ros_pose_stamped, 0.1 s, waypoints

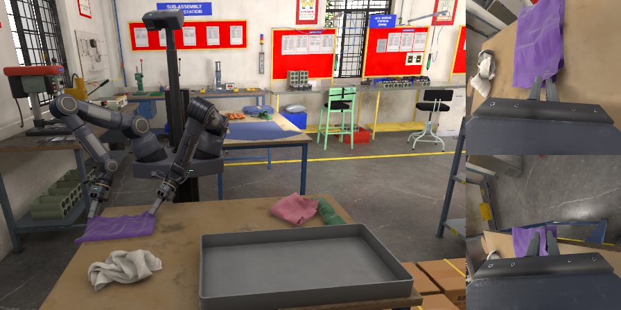R 392 -352 26, 60 -25 -76, -79 0 -62, 14. L 400 -95 30, 53 -53 -67, -79 0 -62, 10. Base. Camera 1581 164 665, -95 7 -32, 9 100 -3
right_pose: {position: {x: 0.3924, y: -0.3523, z: 0.0263}, orientation: {x: -0.633, y: 0.693, z: -0.315, w: 0.144}}
right_gripper: {position: 0.0138}
left_pose: {position: {x: 0.4003, y: -0.0954, z: 0.0297}, orientation: {x: -0.580, y: 0.705, z: -0.407, w: 0.039}}
left_gripper: {position: 0.0098}
base: {forward: 0.0000, left: 0.0000, turn_left: 0.000}

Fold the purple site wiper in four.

right_pose: {position: {x: 0.3918, y: -0.3519, z: 0.0263}, orientation: {x: -0.634, y: 0.693, z: -0.313, w: 0.142}}
left_pose: {position: {x: 0.3995, y: -0.0950, z: 0.0304}, orientation: {x: -0.582, y: 0.705, z: -0.404, w: 0.037}}
left_gripper: {position: 0.0121}
base: {forward: 0.0000, left: 0.0001, turn_left: 0.000}
